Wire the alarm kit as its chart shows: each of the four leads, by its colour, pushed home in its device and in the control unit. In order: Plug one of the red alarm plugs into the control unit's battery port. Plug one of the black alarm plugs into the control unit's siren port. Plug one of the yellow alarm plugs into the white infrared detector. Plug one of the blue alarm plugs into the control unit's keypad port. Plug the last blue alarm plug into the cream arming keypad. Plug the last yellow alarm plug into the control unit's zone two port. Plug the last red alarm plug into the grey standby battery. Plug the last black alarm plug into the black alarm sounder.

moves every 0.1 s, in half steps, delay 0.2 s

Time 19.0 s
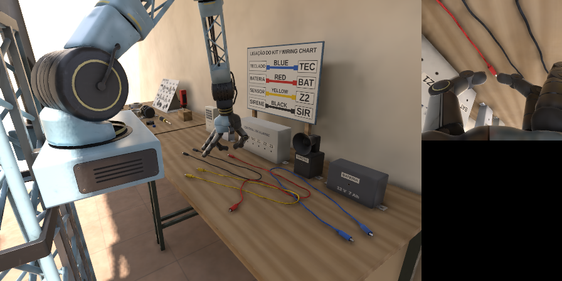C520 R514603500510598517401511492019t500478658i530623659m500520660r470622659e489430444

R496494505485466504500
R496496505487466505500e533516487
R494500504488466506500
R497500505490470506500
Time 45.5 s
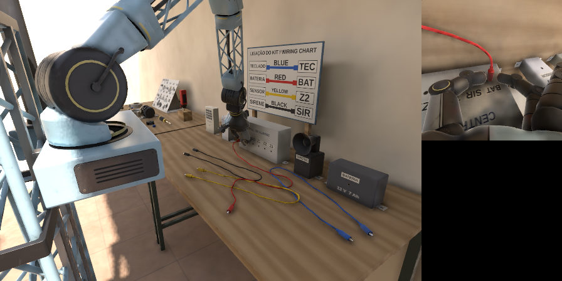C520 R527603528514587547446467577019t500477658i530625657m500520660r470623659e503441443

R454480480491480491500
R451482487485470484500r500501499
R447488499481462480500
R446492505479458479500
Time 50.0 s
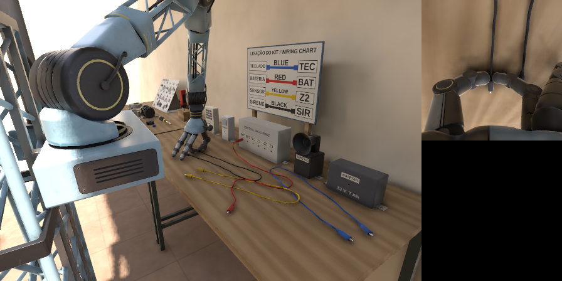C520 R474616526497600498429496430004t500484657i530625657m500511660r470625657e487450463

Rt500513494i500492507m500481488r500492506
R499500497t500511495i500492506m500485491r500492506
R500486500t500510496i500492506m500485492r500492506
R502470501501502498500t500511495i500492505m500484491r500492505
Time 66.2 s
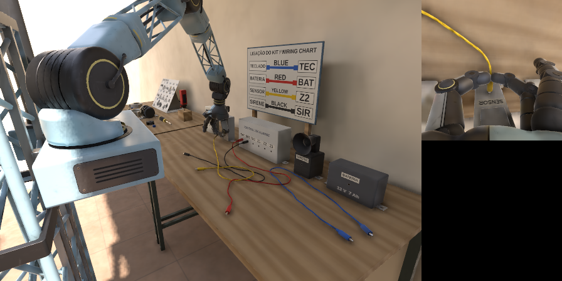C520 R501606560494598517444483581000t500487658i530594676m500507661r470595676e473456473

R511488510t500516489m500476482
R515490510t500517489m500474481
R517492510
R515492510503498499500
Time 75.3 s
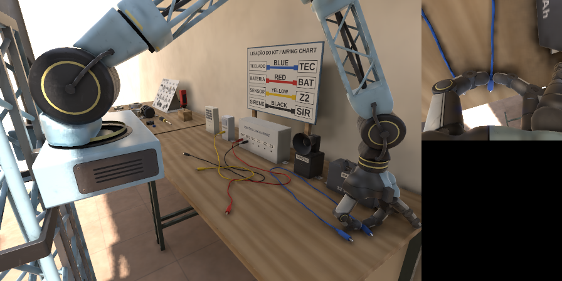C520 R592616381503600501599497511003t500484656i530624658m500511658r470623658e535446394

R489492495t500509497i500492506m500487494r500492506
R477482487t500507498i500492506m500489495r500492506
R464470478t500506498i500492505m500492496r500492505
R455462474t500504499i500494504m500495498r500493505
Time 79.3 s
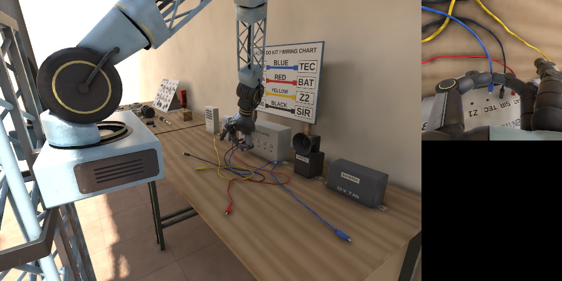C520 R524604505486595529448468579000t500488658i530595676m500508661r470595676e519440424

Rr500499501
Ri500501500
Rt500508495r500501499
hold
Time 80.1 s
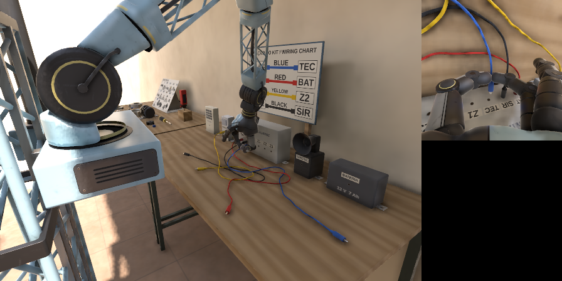C520 R527606506486594530448467579000t500488658i530594677m500508661r470594676e521443424

R516502508
R512506508
R511504505
R507502503501500498500
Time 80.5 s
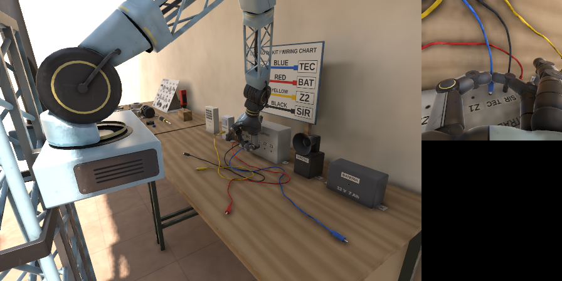C520 R531605508486594530449467579000t500488658i530594677m500508661r470594676e522444423

R507498503
R506492505502498496500
R507488503t500509494i500501500m500484490r500501500
R509484504504496497500t500511493m500482488
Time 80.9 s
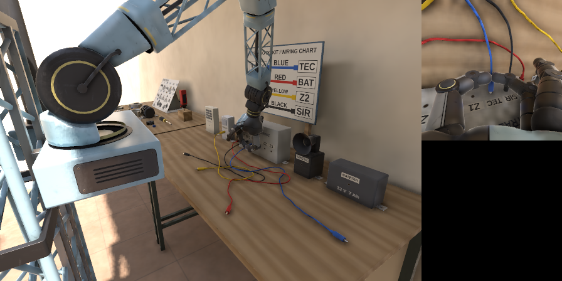C520 R532606508487594530448467579000t500488658i530594677m500508661r470594676e522445424

R511484505t500513492m500479486
R513488506t500514490m500477484
R515492510502500496500t500516489m500475482
R518494509t500517488m500474481
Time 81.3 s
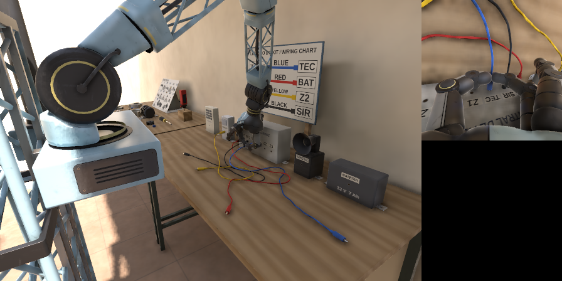C520 R533604509486594531446467577000t500488659i530595676m500508661r470595676e522444423

R518494509i500499500
hold
hold
hold
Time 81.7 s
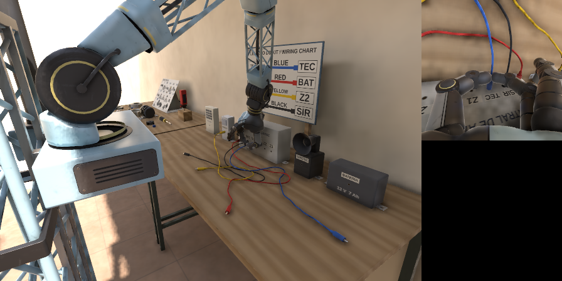C520 R534604509487594531445467577000t500488659i530594677m500508661r470595676e522444423

R505496503
R498496499
hold
R498496499
hold
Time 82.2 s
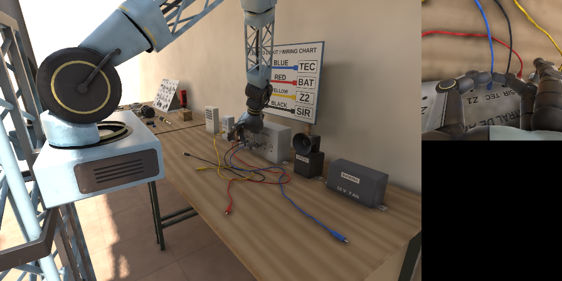C520 R534604509488594531446467577000t500487659i530594677m500508661r470595676e522444423

hold
R501498498500500500500t500515489i500503498m500477483r500503499
Rt500506494i500515492m500490491r500514493
Rt500494499i500521488m500506497r500524486
R500496500t500490499i500523486m500512499r500521486
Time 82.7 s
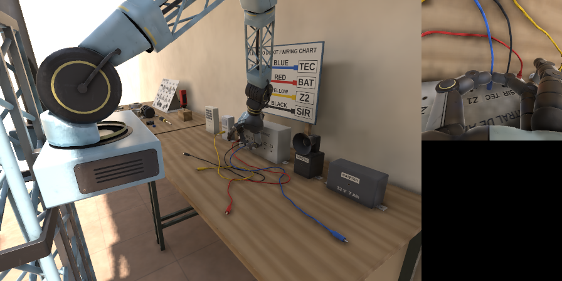C520 R534604509487594531446467577000t500487659i530595676m500508661r470597675e522444423

Rt500489499i500518487m500514500r500517487
Rt500493500m500509501
Rt500497500m500503500r500508493
R499500497i500503497r500503497
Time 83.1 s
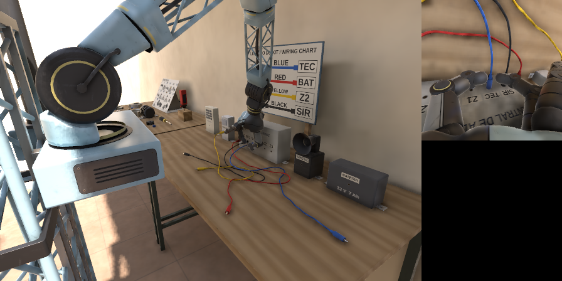C520 R534603509487594531445467577017t500479658i530622660m500519660r470619662e522444423

R491492491r500501499
R485484481t500501500i500504496
R480478468498504499500r500503497
R482478458497508496500r500503497
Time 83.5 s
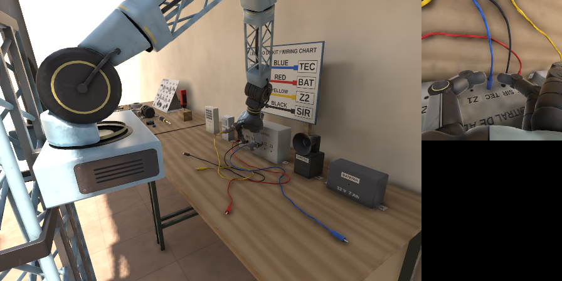C520 R533603508488594531445467577020t500477658i530622660m500521660r470623659e522443422

R490482451495512496500
R499488442496516494500
R508492424494524490500
R512494406492532489500
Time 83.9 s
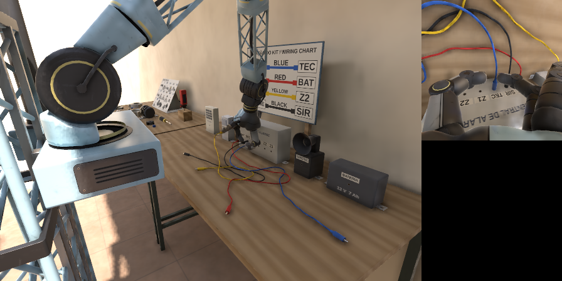C520 R530599499492595530450470581019t500478658i530622660m500521660r470623659e517436420

R514492396491538487500
R522496391494540486500
R524496390494540484500
R526498390495540487500
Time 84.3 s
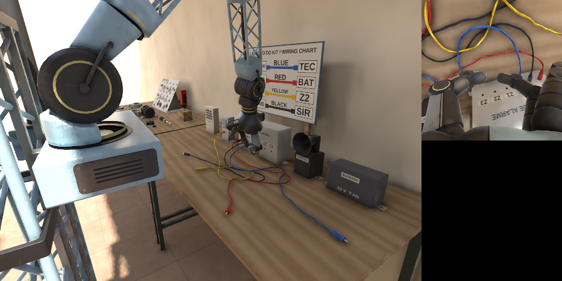C520 R533597480506596526468477592019t500478658i530622660m500521660r470622659e508426419

R525498392496540489500
R528498391499540493500
R531500390500540496500e507488468
R532500391499538497500e516492457
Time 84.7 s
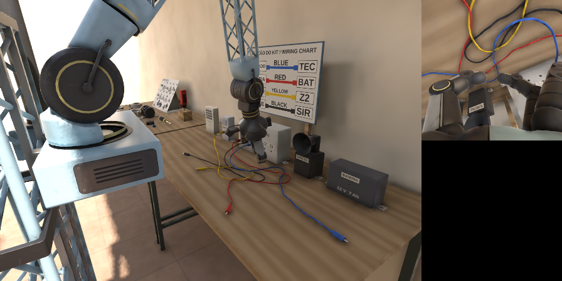C520 R539597458520596521494480598019t500478658i530622660m500521660r470622659e501420418

R534500392500538500500e522494449
R535500395501538503500
R536502393502538505500
R538504394503538508500
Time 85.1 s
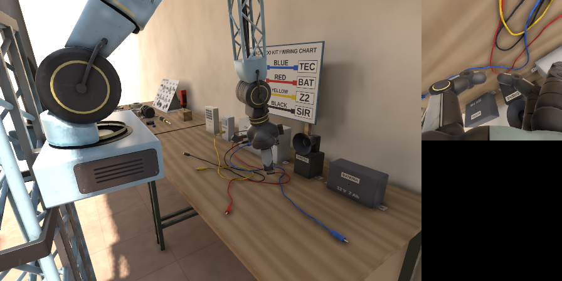C520 R546597435526595515520479596019t500478658i530622660m500521660r470622659e504418408

R540506395502538510500
R541508396501538512500
R542510398500540513500
R544512399499540515500
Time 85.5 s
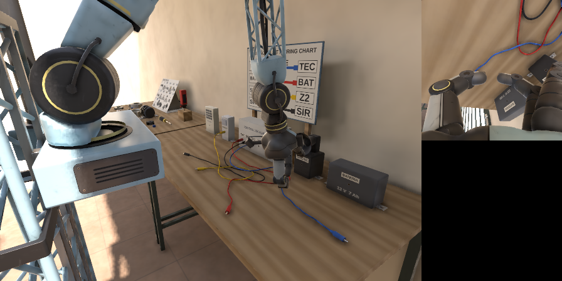C520 R553598413524596510546479586019t500478658i530622660m500521660r470622659e510418394

R547514398498538517500
R546518400498538517500
R542518409498536517500
R538518421497530516500
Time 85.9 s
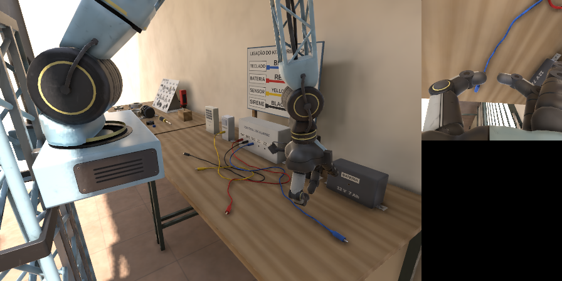C520 R562600392515599505570486570019t500478658i530622660m500521660r470622659e516421383

R530522437495524515500e531534510
R523528451496520513500e532536516
R513534473497512510500e531536515
R505534489499504506500
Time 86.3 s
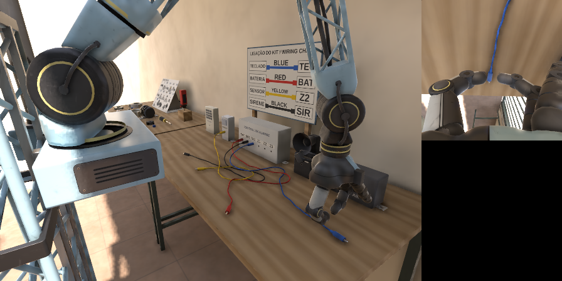C520 R569605377505600501584496554019t500478658i530622660m500521660r470622659e522427380

R500522500
hold
hold
hold
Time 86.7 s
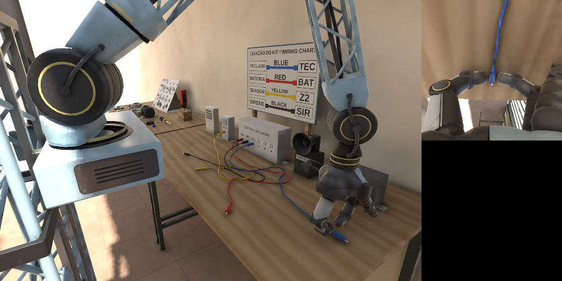C520 R571610375500600500586500551019t500478658i530622660m500521660r470622659e528433382

R502506501501502498500
R504512502502506496500
R504520502502508496500
R504522502502506496500
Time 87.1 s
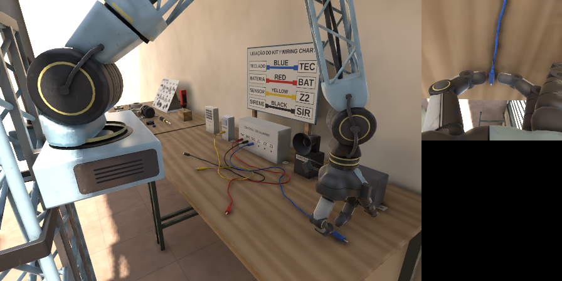C520 R571611375501600501587499550019t500478658i530622660m500521660r470622659e528433381

R502522501
R500518500t500501500i500503497m500498500r500502498
R500512500t500505500m500495500
R500506500
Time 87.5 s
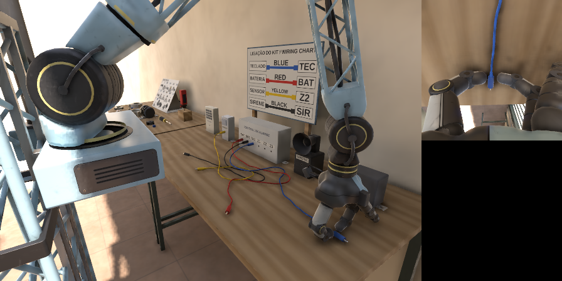C520 R571615375503600501588497547019t500478658i530622660m500521660r470622659e530436379

R502506501m500495500
R502506501m500495500
R500508500t500502501m500495500
Rt500498501m500499500
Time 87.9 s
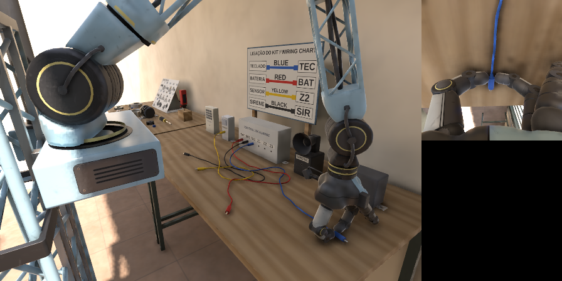C520 R571616375503600501588497547010t500482657i530621660m500515660r470621660e531437379

Rt500503498i500502498m500492495r500501499
Rt500509495i500498501m500484490r500498502
Rt500513493i500494504m500478486r500494505
Ri500493505m500481488r500492506
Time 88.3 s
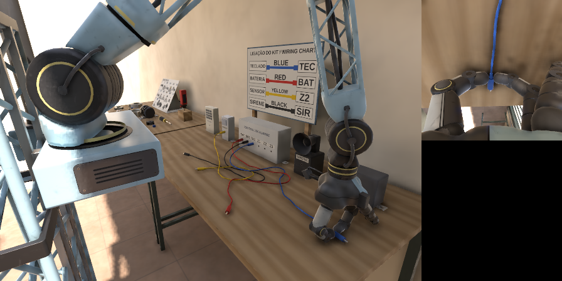C520 R571616375503600501588497547006t500483656i530620661m500512659r470621661e531437379

Rt500513494i500493505m500479487r500491506
Ri500494505m500479487r500492506
R498504499t500513494i500494504m500478487r500492505
R498502499m500478486r500492505
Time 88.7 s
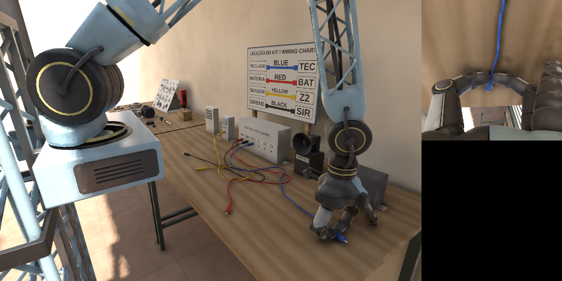C520 R572616375505600502588495547002t500485655i530614666m500511658r470615665e531437378

R498500499
R498498499t500514493i500492505m500477485r500492505
R498494499
R498490499i500492505r500492505
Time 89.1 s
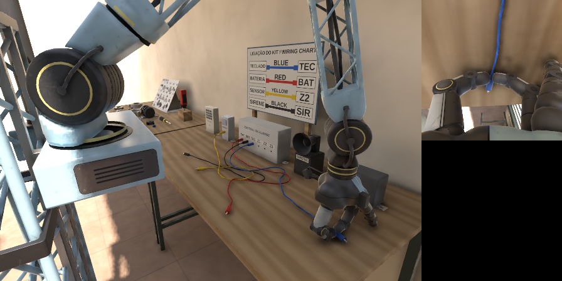C520 R572616375505600502588495547002t500485656i530612667m500510659r470611668e531437377

R498482499t500514492i500492505m500476484r500492505
R498476499t500513493i500493504m500478486r500492504
R499470502t500510495i500494503m500482490r500493504
R500472500499500502500t500507497i500495502m500488493r500494503
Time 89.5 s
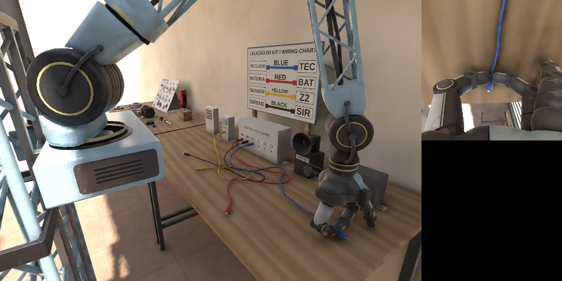C520 R572613375504600502588496547002t500486657i530603673m500511660r470603673e530435378

R500482500m500488493r500495502
R500494500i500497501r500498501
Ri500497501r500499500
Ri500497501r500499500
